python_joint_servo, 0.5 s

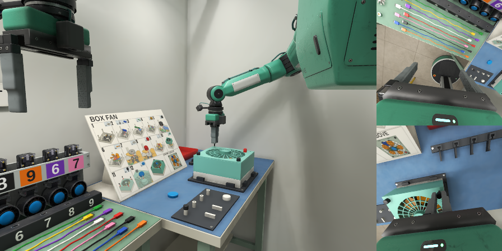R joints 9 81 -36 110 72 -69 40, 415 -504 134, 0 1 -100, -23 -97 -1, 13. L joints 67 48 -64 113 79 -103 61, 529 228 322, 0 0 -100, 0 -100 0, 110. Torso joints 792. Base. Camera 228 511 336, 29 -95 -13, -96 -30 1
right.servo_j([0.160, 1.416, -0.622, 1.921, 1.256, -1.199, 0.696])
right.gripper.move(0.013)
left.servo_j([1.171, 0.836, -1.124, 1.980, 1.378, -1.802, 1.062])
left.gripper.move(0.110)
torso.move(0.792)
base.move(0.000, 0.000, 0.000)

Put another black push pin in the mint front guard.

right.servo_j([0.155, 1.393, -0.631, 1.901, 1.236, -1.190, 0.691])
right.gripper.move(0.000)
left.servo_j([1.171, 0.834, -1.125, 1.977, 1.378, -1.802, 1.061])
